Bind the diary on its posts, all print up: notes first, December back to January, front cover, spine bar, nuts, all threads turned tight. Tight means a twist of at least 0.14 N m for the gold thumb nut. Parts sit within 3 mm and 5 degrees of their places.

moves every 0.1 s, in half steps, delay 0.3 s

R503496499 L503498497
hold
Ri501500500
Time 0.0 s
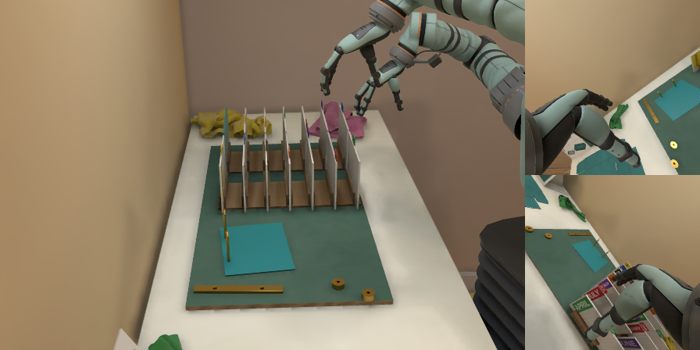C527 R564635602500600500403500477080t513490603i518589604m503590605e637618656 L537593520500600500597500523081t513510603i518411604m503410605e604560465

Rm501500500 L503496499
Ri502500500m502500500
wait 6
R496498499496500499500
R484500498491498496500e483508500
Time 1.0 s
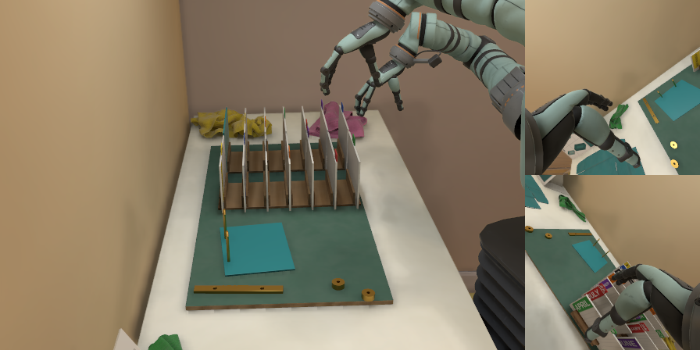C527 R564635602500600500403500477080t513490603i520589604m505590605e637618656 L536593520500600500597500523081t513510603i518411604m503410605e604560465

R473500498483498495500e476522501
R460502497477498493500e468522500
R449506497473496491500e458524498
R439508497470496490500e448526496
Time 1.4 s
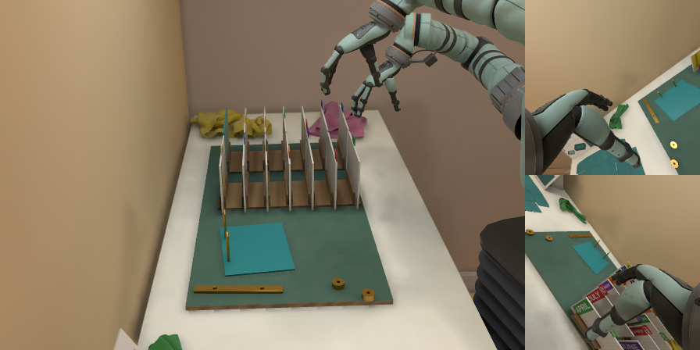C527 R562636602503600495403501476080t513490603i520589604m505590605e635618656 L537593520500600500597500523081t513510603i518411604m503410605e604560465

R430510498470498490500e441522491 Le499502504
R421514498470500490500e435520489 Le497504503
R413514502470500490500e432514486 Le499502504
R407514506473502491500e429506482
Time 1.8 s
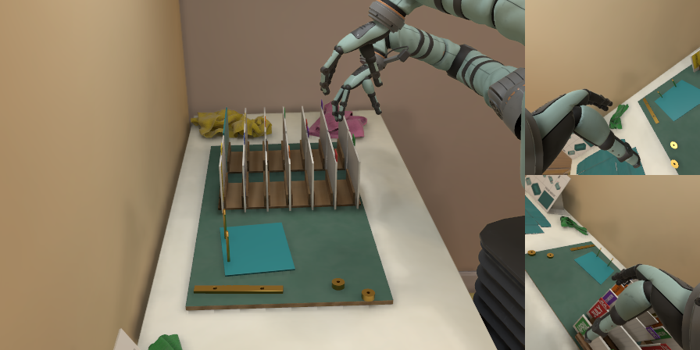C527 R549638601511596474404504473080t513490603i520589604m505590605e626623655 L536593520500600500597500523081t513510603i518411604m503410605e604560465

R407512512479506494500e435502480
R408510519482512497500e437494479
R413506528485514500500e444484479
R418504538490516503500e448484479
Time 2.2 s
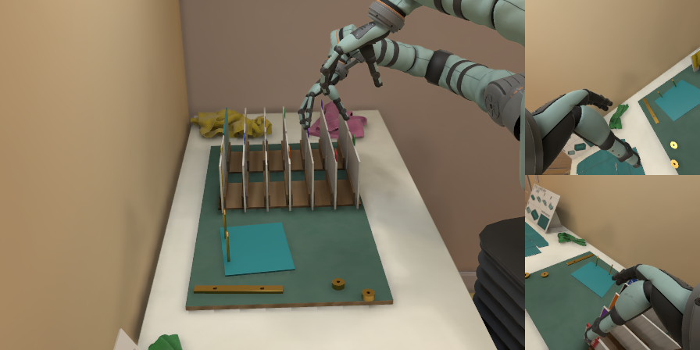C527 R530642601519587454404507472080t513490603i520589604m505590605e611625652 L536593520500600500597500523081t513510603i518411604m503410605e604560465

R426496545494518504500e458476481
R437492550498520506500e464474483
R449486551500520506500e469478485
R462484547501518507500e477482488 L505496498
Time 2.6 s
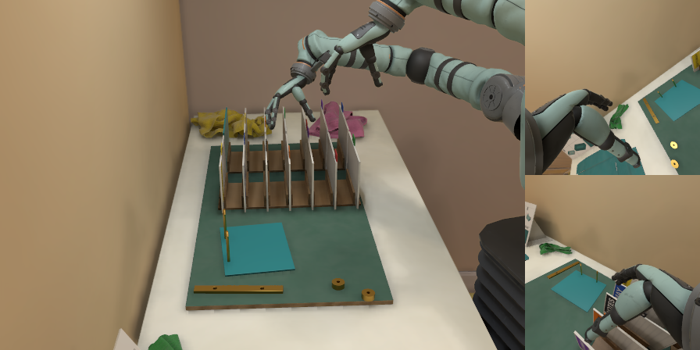C527 R510643608515581444402506481080t513490603i520589604m505590605e599622647 L536593520500600500597500523081t513510603i518411604m503410605e604560465

R473486541501514507500e482486491
R482488529502510505500e486490492
R491490516503506503500e493494495
R498494506
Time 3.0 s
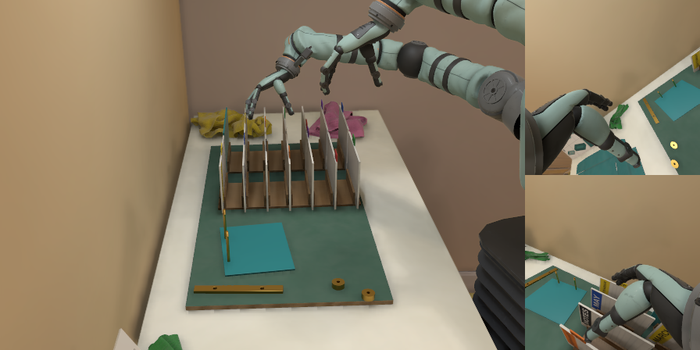C527 R499641619505581442400502494080t513490603i520589604m505590605e593617644 L537593520500600500597500523081t513510603i518411604m503410605e605560465

hold
hold
R505496498
Rt500502501i500495501m500497500
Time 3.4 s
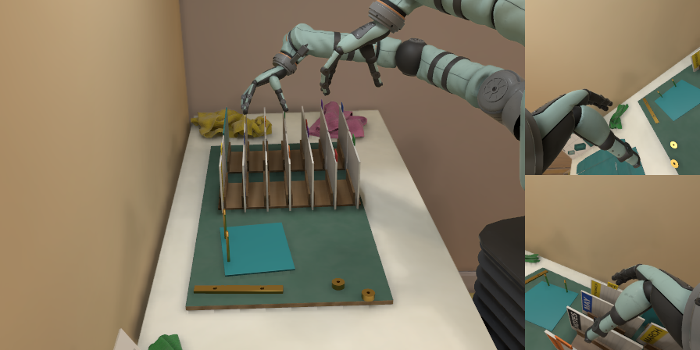C527 R496640622502582443400500497080t513490603i520589604m505590605e591615643 L536593520500600500597500523081t513510603i518411604m503410605e604560465

R503502497502500501500t500508501i500489501m500492500
R503508497504500500500t500512501i500486501m500488500
R503512497506502500500t500511501i500488500m500488500
R505514498508502501500t500509500i500489500m500488500
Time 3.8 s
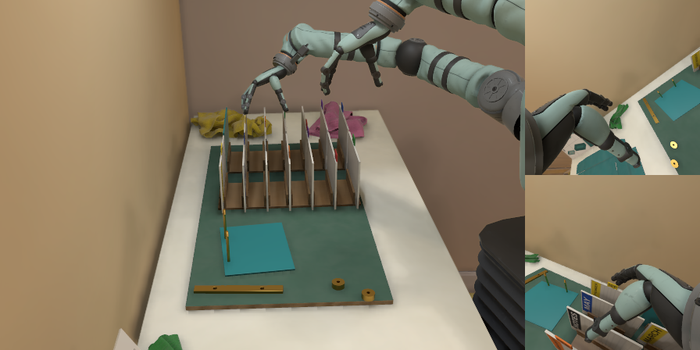C527 R496640622502582443400500497080t513490604i520586605m505588605e592615643 L537593520500600500597500523081t513510603i518411604m503410605e605560465

R506516496511500500500t500505499i500489500m500488500
R504516495511500500500t500503498i500489500m500488500
R503518497510500502500t500508500i500495500m500488500
R505518498510500502500t500511500i500494500m500495500
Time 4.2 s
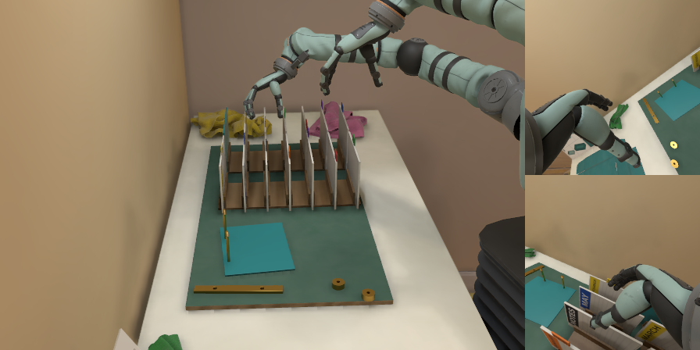C527 R497644622501585447400500498054t513504606i520570606m505573605e592615644 L536593520500600500597500523081t513510603i518411604m503410605e605560465

R505518498511500500500t500511500m500495500
R504516495509500499500t500503500i500498500m500499500
R504516495509500499500t500508498i500494498m500493498
R504518495511500500500t500502500i500499500m500499500
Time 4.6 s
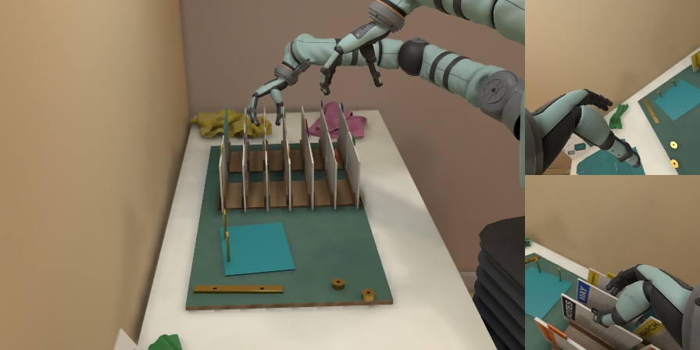C527 R497649622501589454400500498035t513513605i520561606m505561605e593615644 L537593520500600500597500523081t513510603i518411604m503410605e605560465

R503516497510500502500t500505499i500498499m500498499
R503514497508500501500t501515496i499494498m500494498
R505512498506500500500t500502500i500501500m500499500
R505508498506500500500t500497501i500504501m500503501
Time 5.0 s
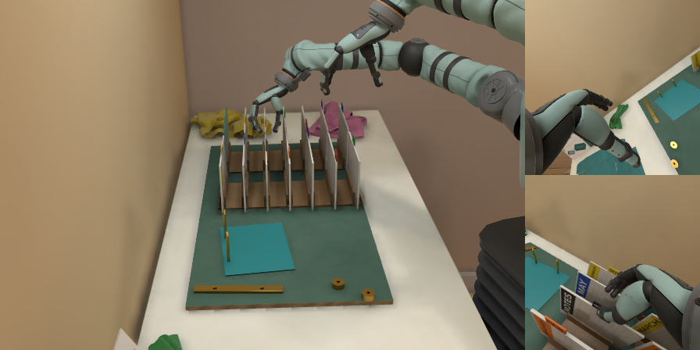C527 R497654622501592461400500498025t513519604i520557605m505557605e593616644 L537593520500600500597500523081t513510603i518411604m503410605e605560465

hold
hold
R503496499
hold
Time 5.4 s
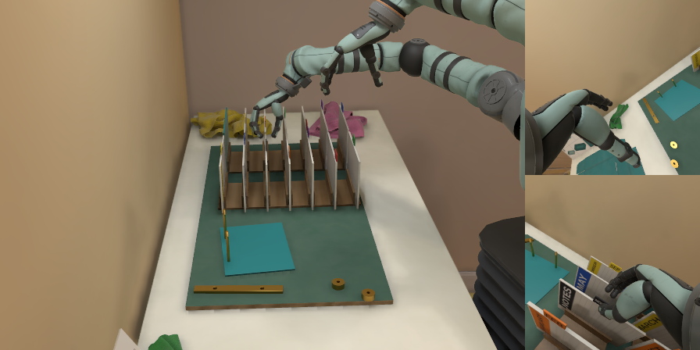C527 R497657622500594466400500498022t513522604i520557605m505557605e594616645 L537593520500600500597500523081t513510603i518411604m503410605e605560465

hold
hold
R503494497
R506492496
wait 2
R503498499
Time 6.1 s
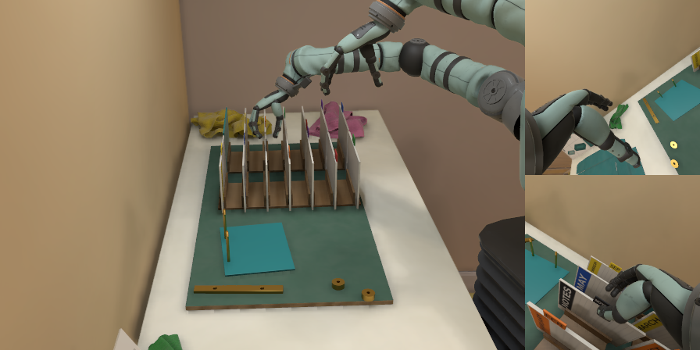C527 R497657622500594466400500498026t513520604i520559605m505558605e594616645 L537593520500600500597500523081t513510603i518411604m503410605e605560465

R503512499t500505500i500496500m500496500
R503530499
R501544498t500505500i500496500m500496500
R500552500t500504500i500495500m500496500
R500546500t500503500m500496500
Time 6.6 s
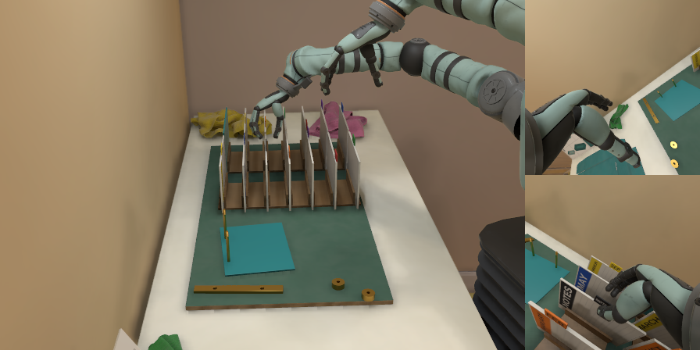C527 R497658622500594466400500498024t513521604i520558605m505558605e594616645 L537593520500600500597500523081t513510603i518411604m503410605e605560465

R503534499t500504500i500495500m500496500
R503516499t500504500i500495500m500496500
R503502497t500504500i500495500m500495500
Rt500504500i500495500m500495500
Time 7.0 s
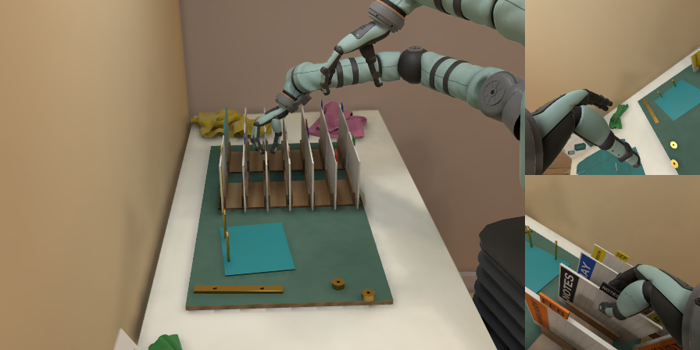C527 R497670622501594465400500498012t513527604i520552605m505552605e593622644 L536593520500600500597500523081t513510603i518411604m503410605e605560465

Rt499504500i500495500m500495500
R503496499t499504500i500495500m500495500
R503494499t500508497i499496498m500497498
R504482491t503523489i497489494m499491494
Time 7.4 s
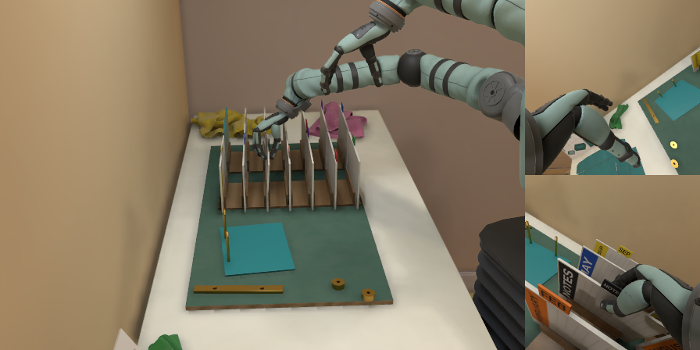C527 R497672622500594466400500498003t513531604i520547606m505547605e593623644 L537593520500600500597500523081t513510603i518411604m503410605e605560465

R503464482t505535478i496484490m498485489
R503438467t506536477i495481490m498483489
R503416456i495480489
R505404450
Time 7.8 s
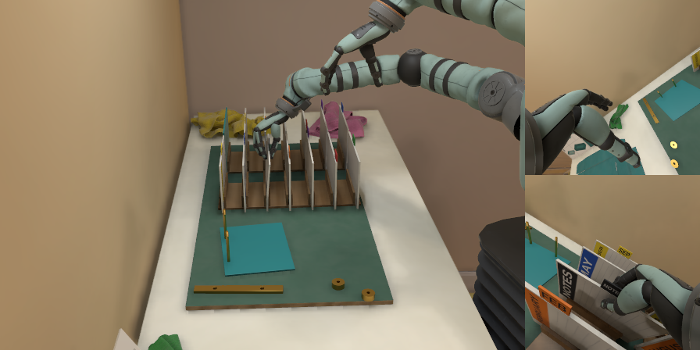C527 R497670621501594466400500498000t513533604i520545605m505545605e593621644 L536593520500600500597500523081t513510603i518411604m503410605e605560465

R504398448
R503398445m498482489
R503402445501498498500
R502416447507492499500
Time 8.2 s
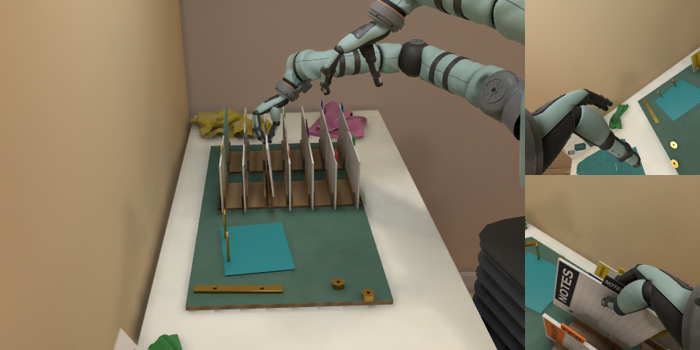C527 R497655613500594466400500498000t513535604i521545605m506545605e593615644 L537593520500600500597500523081t513510603i518411604m503410605e605560465

R503434449514482502500
R502464458521476502500
R503490467525474502500
R502502473525472502500
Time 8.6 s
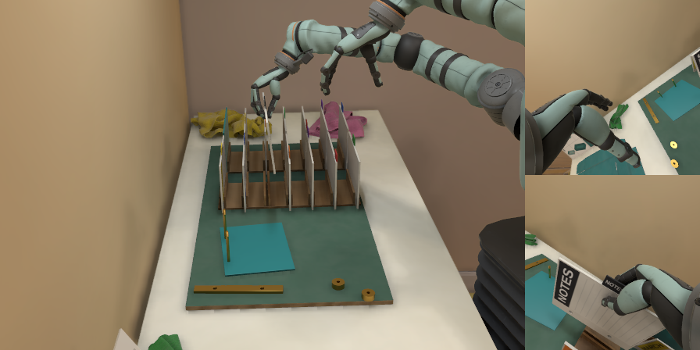C527 R497635601502595468400501496000t513535604i521545605m505545605e588611640 L537593520500600500597500523081t513510603i518411604m503410605e604560465

R503502475525470503500
R504502474525472503500
R504502474525472502500
R504502474525472502500
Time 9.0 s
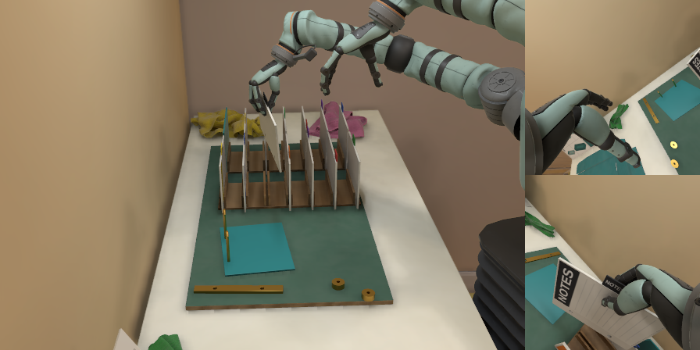C527 R497631594505599486403502476000t513535604i521545605m505545605e581611636 L537593520500600500597500523081t513510603i518411604m503410605e605560465

R502502473525472502500
R504504474527472502500
R503504475527472502500
R503502475525472502500
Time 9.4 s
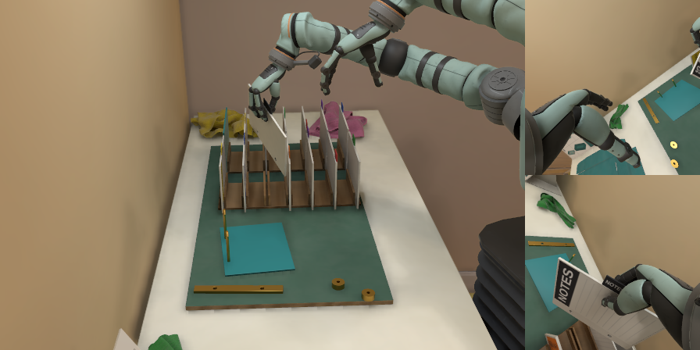C527 R497633590504600506410506456000t513535604i521545605m505545605e576612631 L537593520500600500597500523081t513510603i518411604m503410605e605560465

R505502476525472502500
R506504474527472502500
R506504474525472502500
R505504476525472502500
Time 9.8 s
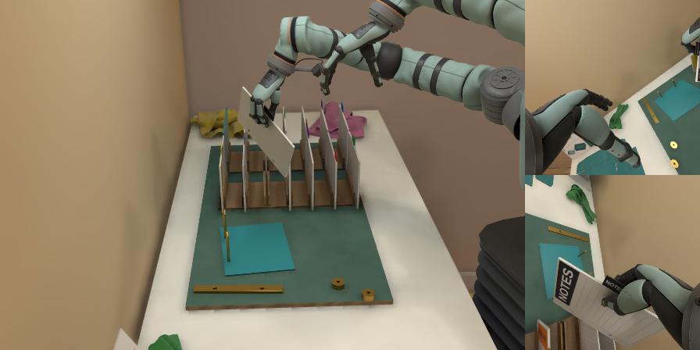C527 R497634585499596526421515440000t513535604i521545605m505545605e572613627 L537593520500600500597500523081t513510603i518411604m503410605e605560465

R505502476525472502500
R505502476525472502500
R505504476525472502500
R505504478527472502500
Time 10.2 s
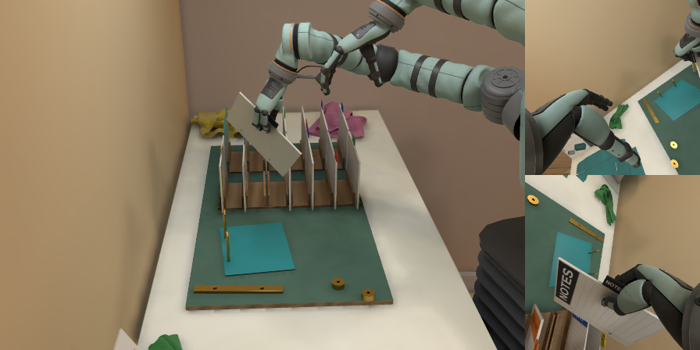C527 R498636581490589544435528429000t513535604i521545605m505545605e568613623 L537593520500600500597500523081t513510603i518411604m503410605e605560465

R505504478527472502500
R506506479525472502500
R506504479525472502500
R506504479525472502500i494479488
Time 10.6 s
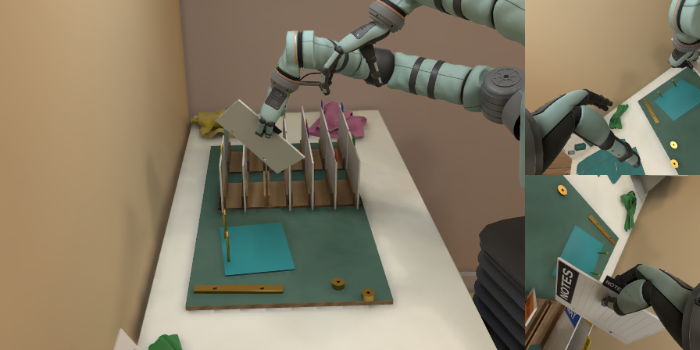C527 R498637576478579557451542423000t513535604i521545605m505545605e565614619 L537593520500600500597500523081t513510603i518411604m503410605e605560466

R506504481525472502500
R506504481525472502500
R506506481527472502500
R505508483526472504500
